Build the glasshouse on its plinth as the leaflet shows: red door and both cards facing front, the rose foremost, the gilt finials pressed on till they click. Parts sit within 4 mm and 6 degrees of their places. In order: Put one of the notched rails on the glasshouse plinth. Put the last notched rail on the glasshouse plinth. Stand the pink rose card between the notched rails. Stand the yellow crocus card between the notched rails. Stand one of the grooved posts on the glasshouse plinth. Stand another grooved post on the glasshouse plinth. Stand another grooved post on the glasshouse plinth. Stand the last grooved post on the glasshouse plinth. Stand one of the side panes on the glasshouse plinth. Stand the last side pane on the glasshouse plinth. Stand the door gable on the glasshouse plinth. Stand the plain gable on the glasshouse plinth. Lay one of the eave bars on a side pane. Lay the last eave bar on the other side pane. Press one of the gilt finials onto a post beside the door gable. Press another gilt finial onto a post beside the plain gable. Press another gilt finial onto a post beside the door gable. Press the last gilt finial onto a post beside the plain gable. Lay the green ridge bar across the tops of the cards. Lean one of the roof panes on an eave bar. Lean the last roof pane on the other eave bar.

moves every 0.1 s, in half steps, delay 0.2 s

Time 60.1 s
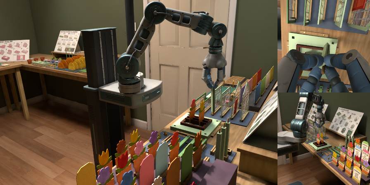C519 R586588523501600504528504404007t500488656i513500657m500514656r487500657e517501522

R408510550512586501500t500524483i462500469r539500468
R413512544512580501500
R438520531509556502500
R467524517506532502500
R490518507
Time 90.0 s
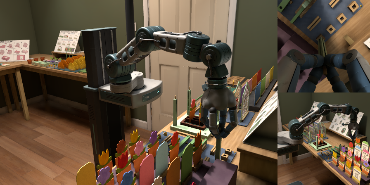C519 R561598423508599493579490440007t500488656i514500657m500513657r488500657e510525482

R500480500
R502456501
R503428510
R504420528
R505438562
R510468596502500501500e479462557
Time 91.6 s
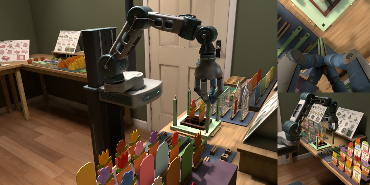C519 R568589478507600494579491440007t500488656i514500657m500513657r488500657e501505511

R502518514
hold
R500500500
R500500500
hold
hold
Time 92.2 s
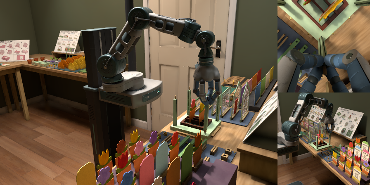C519 R569593485506600495580492440007t500488656i513500657m500513657r488500657e501506515

R501502498498502499500
R501504498
R500504500
R500506500
R500508500
R500510500
R500512500
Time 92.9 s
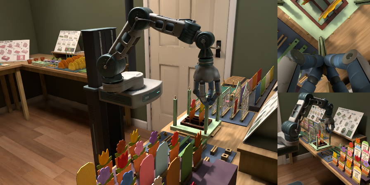C519 R569594485507600494579491439007t500488656i513500657m500513657r488500657e501506515

R500514500
R500518500
R500514500m500460466
hold
hold
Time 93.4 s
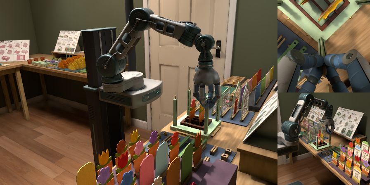C519 R569597485507600494579491439007t500488656i513500657m500513657r488500657e502507515

R500500500
hold
Rt500518489i469500478m500468476r531500478
Rt500506497i489500494m500488494r512500494
Rt500499500i501500500m500501500r499500500
Rt500497500i503500500m500503500r497500500
Rt500495500i505500500m500505500r495500500
Rt500488500i511500499m500512499r487500499
Ri510500500
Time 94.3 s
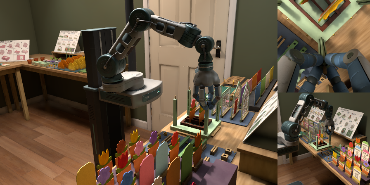C519 R569598485507600494579491439012t500485656i516500657m500516658r485500658e502507515

Rt500493501i507500500m500507500r492500500
hold
hold
hold
hold
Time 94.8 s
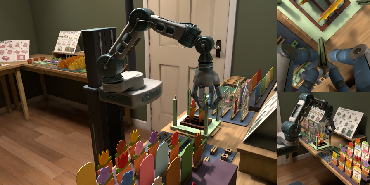C519 R569599485507600494579491439034t500473657i526500657m500527657r474500657e502507515

hold
hold
R500480500
R500456503
R504430511500496500500
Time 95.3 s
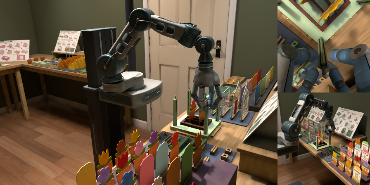C519 R569599485507600494579491439034t500473657i527500657m500527657r473500657e502507515

R510418523500492500500
R527436554500482503500
R539466583502474504500
R552492600501468506500e535508527
R550506602502466504500
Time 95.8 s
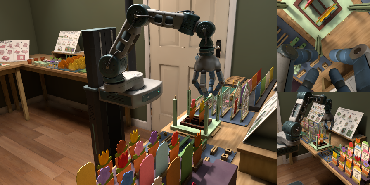C519 R571583490507600495583491445034t500473657i527500657m500527657r473500657e500503517

R547514602502466504500
R550516602502466504500
R550518602502466504500
R549518601502466504500
R547518599502466504500
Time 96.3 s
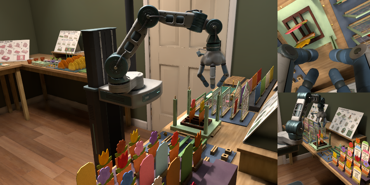C519 R584584517504600497596495471034t500473657i527500657m500527657r473500657e511505524

R549516601500466503500e556526536
R548516598500468503500
R543514591502470501500
R535512572503476502500
R523510548502484501500
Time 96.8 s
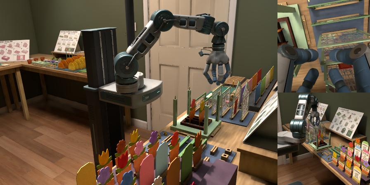C519 R597588543501600499600499501034t500473657i527500657m500527657r473500657e527510532

R512504524
hold
hold
hold
R500516500
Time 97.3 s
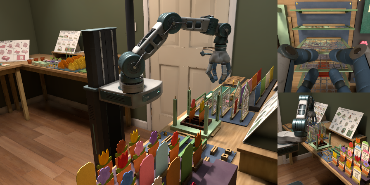C519 R603590554500600500599500514034t500473657i527500657m500527657r473500657e534513536

R499532502
R499546502
R498548499
R498542499
R500530500
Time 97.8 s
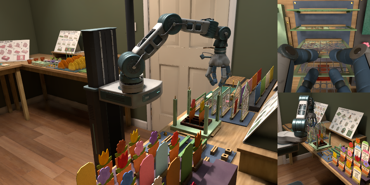C519 R603596554500600500599500514034t500473657i527500657m500527657r473500657e535514537

hold
R500504500
hold
hold
Rt500505500i496500500m500495500r505500500
hold
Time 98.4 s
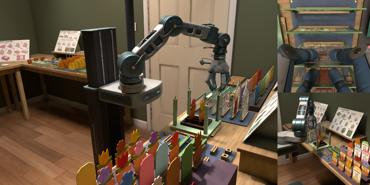C519 R603602554500600500599500514034t500473657i527500657m500527657r473500657e536516537

Rt500505500i496500500m500495500r505500500
Rt500505500i496500500m500495500r505500500
Rt500505500i496500500m500495500r505500500
Rt500505500i496500500m500495500r505500500
Rt500505500i496500500m500495500r505500500
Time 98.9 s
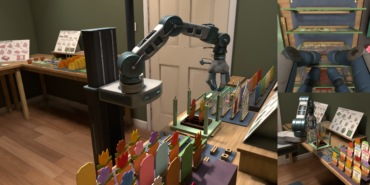C519 R603602554500600500599500514021t500480657i522500657m500521658r480500657e536516537

Rt500505500i496500500m500495500r505500500
Rt500505500i496500500m500495500r505500500
Rt500505500i496500500m500495500r505500500
Rt500500499i496500501m500499500r500500499
Rt500499499i496500500m500500499r499500499
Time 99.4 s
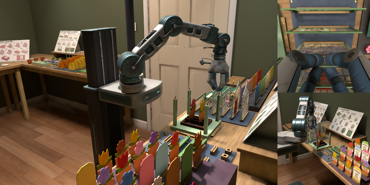C519 R603602554500600500599500514008t500487658i516500657m500514658r486500658e536516537

hold
Rt500512495i486500492m500483491r517500492
Rt500522488i473500481m500469480r531500481
Rt500528482i464500471m500460470r539500471
Rt500526482
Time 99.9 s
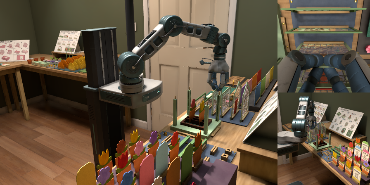C519 R603602554500600500599500514004t500488657i512500657m500512657r488500657e536516537

Rm500463471
Rt500525483
Rr536500472
hold
R500496500
R500482500
R500460500e491496498
R500434500
R498414499
R496402495500504500500
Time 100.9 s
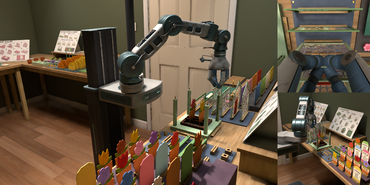C519 R603597554500600500599500514002t500490656i511500656m500511657r489500656e535515537

R487400490499510502500
R468408473499524502500
R451424459500538500500
R434448442500554500500
R427466431502560501500
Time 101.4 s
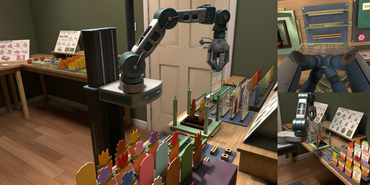C519 R598573550500600500600500502002t500490656i511500656m500511657r489500656e529508535

R429476425502564501500
R430476421499564502500e427484479
R433476420499564502500
R435476420502564501500
R438478417502564501500i465499471m499464472
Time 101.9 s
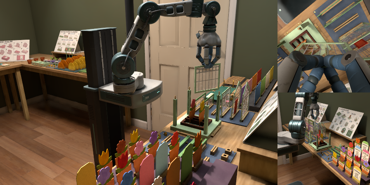C519 R580564532500600500586499449002t500490656i511500656m500511657r489500656e510501528

R437478414499564502500
R439478415499562502500
R439480415500562500500
R442492418500560500500
R447504429500554500500
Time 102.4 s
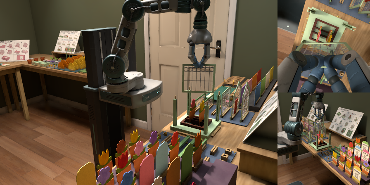C519 R565559513500600500549500413002t500490656i511500656m500511657r489500656e494497524

R467520457500534500500
R488530483
R501524498499502502500
hold
hold
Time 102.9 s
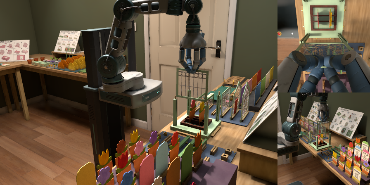C519 R554562498500600500514500401002t500490656i511500656m500511657r489500656e486496522

hold
R497504498500500500500
R493506492500502500500
R493504492
R496502495
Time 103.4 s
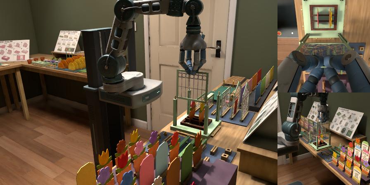C519 R554563498500600500514500401002t500490656i511500656m500511657r489500656e486497522

hold
R500500500i465499470m499464472r536499472
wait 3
R502500501
Ri465499470m499464472r536499472
R502500501i465499470m499464472r536499472
Ri465499470m499464472r536499472
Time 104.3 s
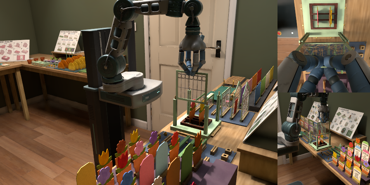C519 R553563497500600500513500401002t500490656i511500656m500511657r489500656e486497522

Ri465499470m499464472r536499472
Ri464499470m499464472r536499472
R500504500i464499470m499464472r536499472
R497512500i464499470m499464472r536499472
R494512501i464499470m499464472r536499472
R497506500i464499470m499464472r536499472
Ri464499470m499464472r536499473
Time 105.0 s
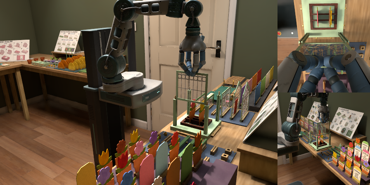C519 R553564497500600500513500401002t500490656i511500656m500511657r489500656e486497522

Ri464499470m498464472r536499473
R500500500i464499470m498464473r536499473
Ri464499470m498464472r536499472
Ri464499470m498464472r536499472
Ri464499470m498464473r536499473
R498500499i464499470m498464473r536499473
Rt499525483i464499469m498464472r536499472
Rt499525483i464499469m498464472r536498472
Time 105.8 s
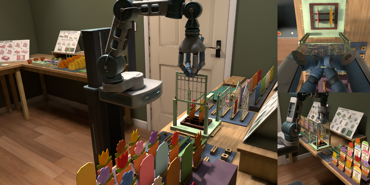C519 R553565497500600500513500401002t500490656i511500656m500511657r489500657e485497522

Rt499525483i464499469m498464472r536498472
Rt499525483i464499469m498464472r536498472
R500502500t499525483i464498469m498464472r536498472
R500514500t499525483i464498469m498464472r536498472
R502530501t499525483i464498469m498464472r536498472
R502546501t499525483i464498469m498464472r536498472
R501558498t499525483i464498469m498464472r536498472
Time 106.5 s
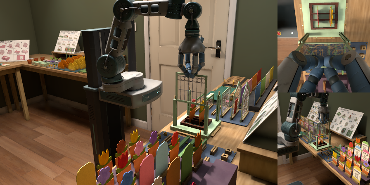C519 R553566497500600500513500401002t500490656i511500656m500511657r489500657e485497522

R501564498t499525483i464498469m498464472r536498472e509514502
R500568500t499525483i464498469m498464472r536498472
R499570502t499525483i464498469m498464472r536498472
R498570499501500498500t499525483i464498469m498464472r536498472
R500566497t499525483i464498469m498464472r536498472
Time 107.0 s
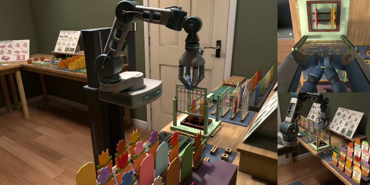C519 R553581497500600500513500401002t500490656i511500656m500511657r489500657e488499522

R498558499t499525483i464498469m498464472r536498472
R499544502t499525483i464498469m498464472r536498472
R500528500t499525483i464498469m498464472r536498472
Rt499525483i464498469m498464472r536498472
Rt499525484i464498470m498464473r536498472
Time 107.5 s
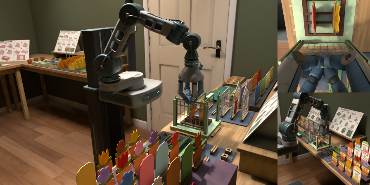C519 R553597497500600500513500401002t500490656i511500656m500511657r489500657e492502521

R500500500t499525484i464498470m498464473r536498472
Rt499525483i464498469m498464472r536498472
Rt499525483i464498469m498464472r536498472
Rt500513493i480499487m499480488r520499488
Rt500500501i500500501m500500501r500500501
Rt500498500i502500500m500502500r498500500
Rt500496499i504500499m500504499r496500499
Rt500490499i510500499m500510499r490500499
Rt500487499i513500499m500513499r487500499
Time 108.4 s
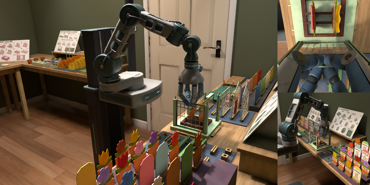C519 R553599497500600500513500401006t500488658i513500657m500513658r487500658e492502520

Rt500490500i510500500m500510500r490500500
Rt500496501i504500501m500504501r496500501
Rt500500501
hold
hold
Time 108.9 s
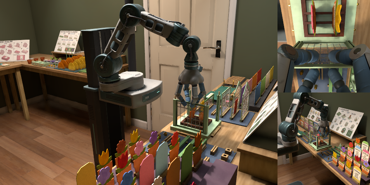C519 R553599497500600500513500401031t500475657i525500656m500525657r475500657e492502520

hold
R500480500
R503460502500498500500
R515442514500488500500
R534438528500474500500
R559454548500456500500e528504509
